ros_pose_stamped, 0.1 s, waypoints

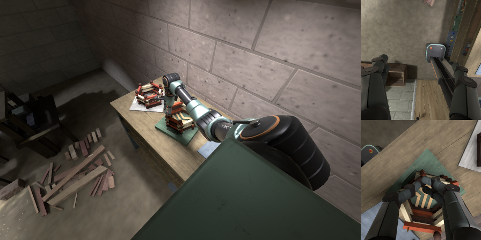R 582 -419 1041, 10 11 -99, 85 -52 2, 1, tips 0 -9 145, 12 10 146, -12 10 146. L 374 357 1441, 0 0 -100, 0 -100 0, 126, tips 0 75 145, 12 -74 147, -12 -74 147. Base. Head -45 50. Camera 99 -49 1684, 46 -46 -76, -71 -71 0
right_pose: {position: {x: 0.5816, y: -0.4192, z: 1.0415}, orientation: {x: -0.870, y: -0.488, z: -0.069, w: 0.025}}
right_gripper: {position: 0.0011}
right_thumb: {thumb_x: 0.0000, thumb_y: -0.0085, thumb_z: 0.1454}
right_index: {index_x: 0.0115, index_y: 0.0095, index_z: 0.1462}
right_middle: {middle_x: -0.0115, middle_y: 0.0099, middle_z: 0.1462}
left_pose: {position: {x: 0.3738, y: 0.3567, z: 1.4410}, orientation: {x: 1.000, y: 0.000, z: 0.001, w: 0.002}}
left_gripper: {position: 0.1261}
left_thumb: {thumb_x: 0.0000, thumb_y: 0.0751, thumb_z: 0.1454}
left_index: {index_x: 0.0115, index_y: -0.0741, index_z: 0.1465}
left_middle: {middle_x: -0.0115, middle_y: -0.0741, middle_z: 0.1465}
base: {forward: 0.0000, left: 0.0000, turn_left: 0.000}
head: {pan: -0.784, tilt: 0.874}

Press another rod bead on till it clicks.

right_pose: {position: {x: 0.5787, y: -0.4182, z: 1.0283}, orientation: {x: -0.871, y: -0.486, z: -0.059, w: 0.035}}
right_gripper: {position: 0.0000}
right_thumb: {thumb_x: 0.0000, thumb_y: -0.0019, thumb_z: 0.1433}
right_index: {index_x: 0.0115, index_y: 0.0044, index_z: 0.1452}
right_middle: {middle_x: -0.0115, middle_y: 0.0058, middle_z: 0.1451}
left_pose: {position: {x: 0.3782, y: 0.3540, z: 1.4411}, orientation: {x: 1.000, y: 0.000, z: 0.000, w: 0.000}}
base: {forward: -0.0003, left: -0.0004, turn_left: 0.001}
head: {pan: -0.782, tilt: 0.873}
